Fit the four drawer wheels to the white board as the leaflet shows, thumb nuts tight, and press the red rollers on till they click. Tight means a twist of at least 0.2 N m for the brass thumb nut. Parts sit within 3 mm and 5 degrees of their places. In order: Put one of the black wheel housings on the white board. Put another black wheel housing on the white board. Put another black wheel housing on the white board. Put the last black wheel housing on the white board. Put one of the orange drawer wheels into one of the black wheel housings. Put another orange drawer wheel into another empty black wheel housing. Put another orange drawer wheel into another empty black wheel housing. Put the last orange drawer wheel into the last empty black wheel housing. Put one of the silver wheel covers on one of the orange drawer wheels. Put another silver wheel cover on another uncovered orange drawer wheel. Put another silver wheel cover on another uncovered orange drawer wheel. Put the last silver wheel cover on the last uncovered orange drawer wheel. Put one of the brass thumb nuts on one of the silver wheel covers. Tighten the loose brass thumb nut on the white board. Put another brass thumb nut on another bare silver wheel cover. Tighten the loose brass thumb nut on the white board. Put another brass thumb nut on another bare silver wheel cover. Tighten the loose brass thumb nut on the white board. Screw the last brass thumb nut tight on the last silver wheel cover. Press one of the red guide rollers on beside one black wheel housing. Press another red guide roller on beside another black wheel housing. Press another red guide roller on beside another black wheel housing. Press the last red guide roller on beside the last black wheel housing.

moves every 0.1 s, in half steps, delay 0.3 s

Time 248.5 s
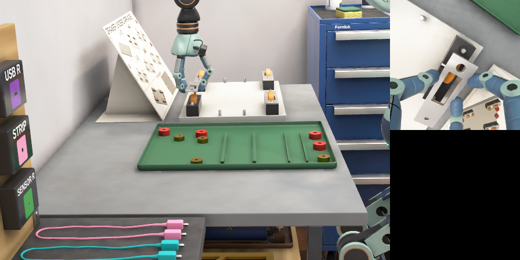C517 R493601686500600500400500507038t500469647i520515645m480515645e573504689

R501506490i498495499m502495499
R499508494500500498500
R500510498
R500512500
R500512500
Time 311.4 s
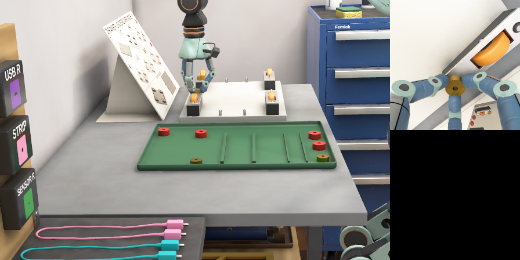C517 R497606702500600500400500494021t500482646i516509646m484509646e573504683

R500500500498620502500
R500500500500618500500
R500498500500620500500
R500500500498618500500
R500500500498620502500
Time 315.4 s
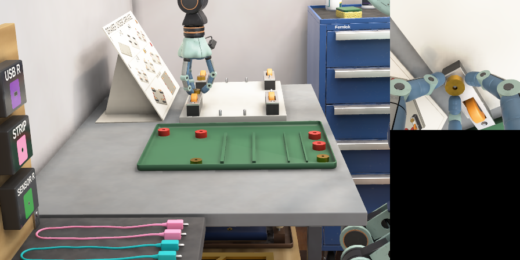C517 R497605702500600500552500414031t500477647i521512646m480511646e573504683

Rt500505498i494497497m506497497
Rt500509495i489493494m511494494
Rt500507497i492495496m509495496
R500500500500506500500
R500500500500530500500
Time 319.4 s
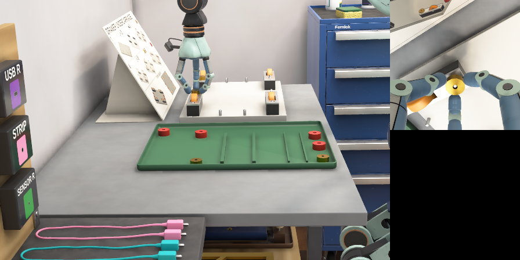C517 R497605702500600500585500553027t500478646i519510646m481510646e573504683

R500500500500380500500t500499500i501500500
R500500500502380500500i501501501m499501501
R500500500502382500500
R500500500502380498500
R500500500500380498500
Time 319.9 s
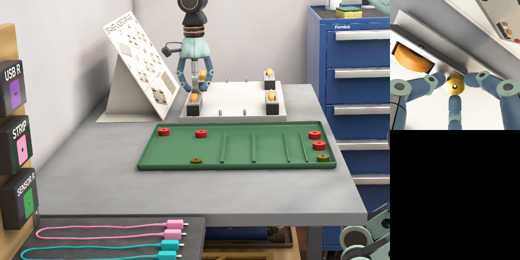C517 R497605702500600500489500599029t500477646i519511646m481511646e573504683

R500500500500382500500
R500500502500382500500
R500500500502382500500
R500502500502382500500
R500500500502380500500
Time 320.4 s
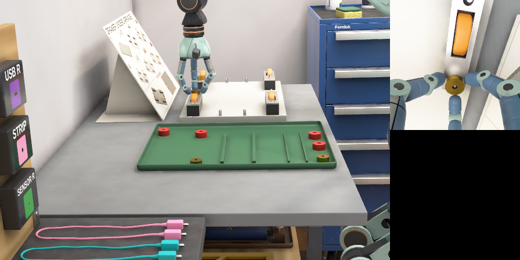C517 R497605702500600500406500534031t500477646i520512647m480512647e573504683

R500500500500380500500
R500500500500380500500
R500500500502382500500
R500500500502380500500
R500500500502382500500
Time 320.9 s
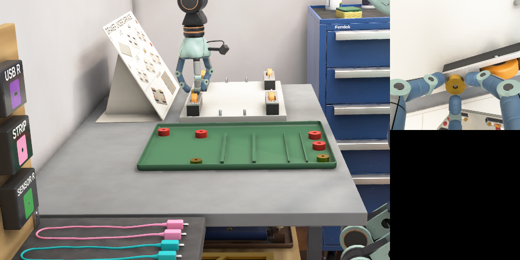C517 R497605702500600500429500430031t500477646i520512647m480512647e573504683

R500500500502382500500
R500500500502380500500
R500500500500384500500t500504500i495497500m504497500
R500500500500402500500
R500500500502422500500t500504500i495497500m505497500
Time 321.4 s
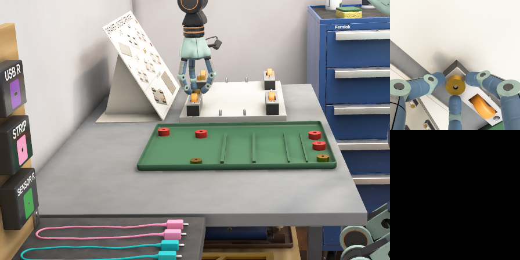C517 R497605702500600500531500405031t500477646i520512647m480512647e573504683

R502500500502456500500t500501500i498499499m502499499
Rt500504498i494496496m507497496
R500500500t500508496i489493493m512494493
Rt500510495i488492493m514493493
R500500500500506500500
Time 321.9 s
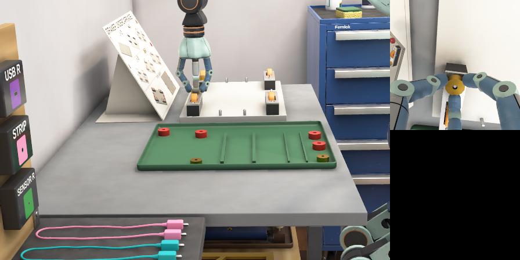C517 R497605702500600500590500456024t500480647i517510647m482509647e573504682

R500498500500530500500
R500498500498560500500
R500500500498588500500m512493494
R500500500500608500500
R500500500500618500500
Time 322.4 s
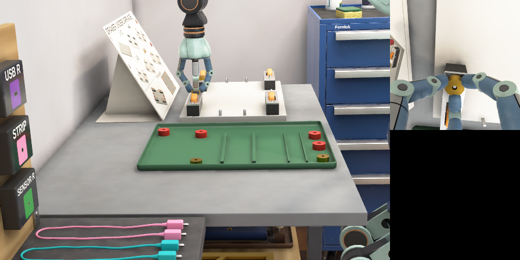C517 R497605702500600500586500448021t500481646i516509646m484509646e573504682

R500500500498620500500
R500498500498618500500m511492494
R500500500498620500500
R500500500500620500500
R500498500500620500500
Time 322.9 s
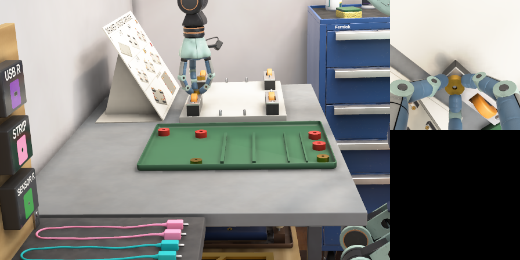C517 R497606702500600500505500400021t500481646i516509646m484510646e573504683

R500500500498620500500
R500500500498620500500
R500500500498620500500
R500500500498618500500
R500500502498618500500
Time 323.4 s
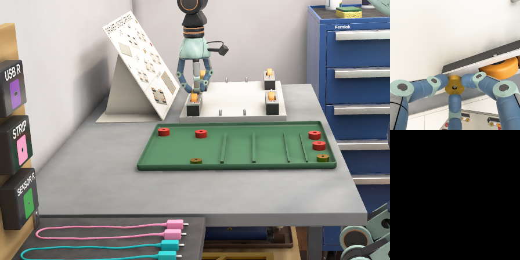C517 R497606702500600500413500451021t500481646i516509646m484509646e573504683

R500500502500618500500i488494494m511491494
R500500500500620500500
R500500500498620500500
R500500500498620500500
R500500500500618500500
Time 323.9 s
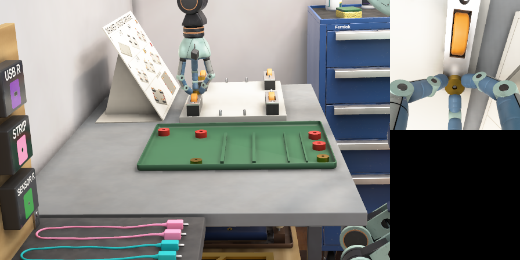C517 R497606702500600500418500557021t500481646i516509646m484509646e573505683

R500500500500620500500
R500500500500618500500
R500500500500620500500
R500500500500620500500
R500498500498620502500
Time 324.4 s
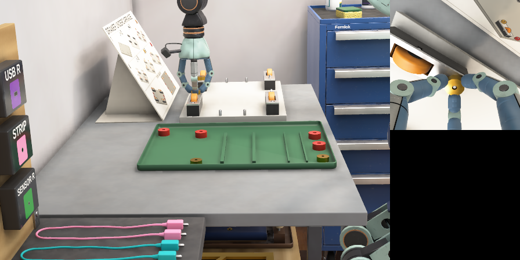C517 R497606702500600500515500599021t500481646i516509646m484509646e573505683

R500498500498616502500t500507497i491495496m508494496
R500500500500600500500t500502499i497498499m503498499
R500500500500572498500t500499500i501501500m499500500
R500498500500514500500t500497500i502501500m498501500
R500498500500456500500
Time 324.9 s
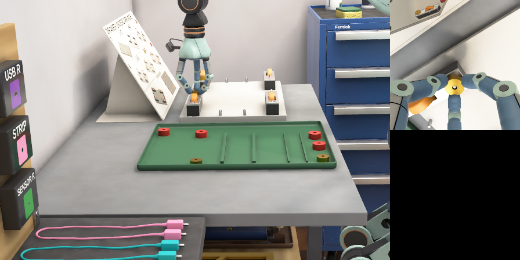C517 R497606702500600500595501530021t500481646i516509646m483509646e573504683

R500498500500414500500
R500498500500392500500t500501500
R500500500502386500500t500501500
R500500500502382500500t500500501i502501500m499501500
R500500500500384500500
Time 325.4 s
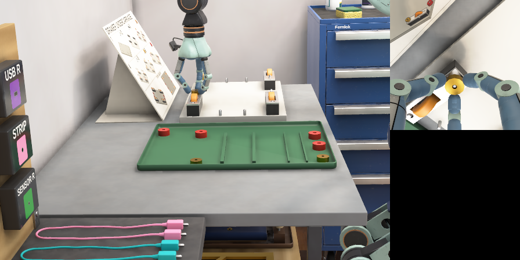C517 R497605702500600500594500534027t500478646i518510646m481510646e573504683

R500500500500382500500t500499500m499501500
R500500500500384500500t500499500m499501500
R500500500502382500500
R500500500502382500500t500499500i501500500
R500500500500384500500
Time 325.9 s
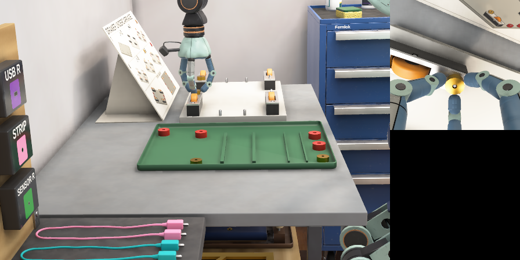C517 R497605702500600500513500599029t500478646i519511646m480511646e573504683

R500500500500384500500
R500500500500382500500
R500500500502382500500
R500500500502382500500
R500500500502384500500
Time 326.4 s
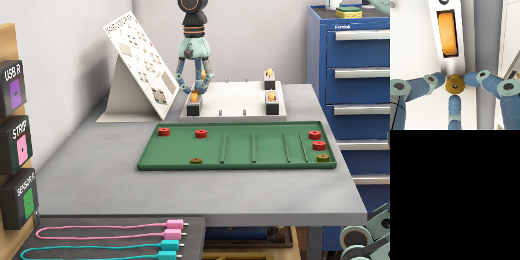C517 R497605702500600500418500557031t500477646i520511646m480511646e573504683

R500500500500382500500
R500500500500384500500
R500500500502384500500
R500500500502382500500
R500500500502382500500
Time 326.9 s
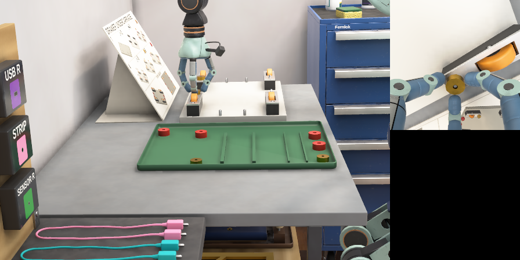C517 R497605702500600500412500452031t500477646i520511646m480511646e573504683

R500500500502382500500
R500500500502382500500
R500500500500382500500
R500502500500388500500t500504500i496498500m504498500
R500502500502402500500
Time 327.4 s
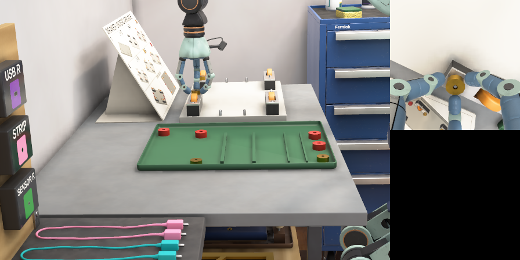C517 R497605702500600500503500400031t500477646i520511646m480511646e573504683

R500502500502424500500t500504500
R500500500500456500500t500499500i500501500m501500500
Rt500504499i495497498m506497498
R500500500500498500500t500508497i490494495m511494495
Rt500509496i489493495m512494494
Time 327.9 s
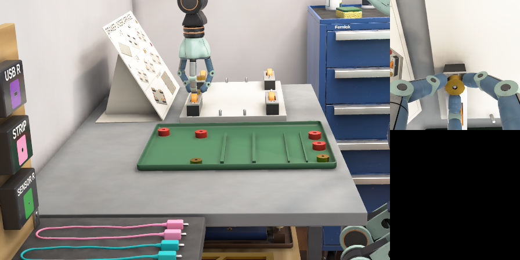C517 R497606702500600500583500444025t500480646i518510646m482510647e573504683

R500500500500506500500t500509496i488493494m513493493
R500500500500530500500t500513493i483490490m518490489
R500500500500558500500t500511495i485492492m515491492
R500500500500588500500m515491492
R502500500498608500500
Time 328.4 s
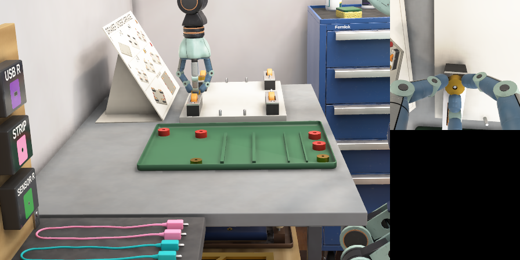C517 R497606702500600500586500448021t500481646i516509646m484509646e573505683

R502500500498616500500t500512494i484492491m516490491
R500500500500618500500t500514493i482491489m518489489
R500500500500618500500t500516492i480489488m521488487
R500500500498618500500i479488487m522487486
R500500500498618500500
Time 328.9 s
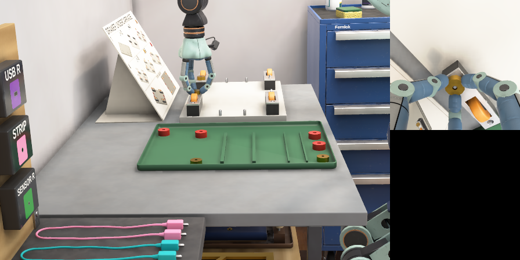C517 R497606702500600500521500402021t500482646i516509645m484509646e573504683

R500500500498618500500i479489487
R500500500500616500500
R500500500500618500500
R500500500498618500500
R500500500498618500500
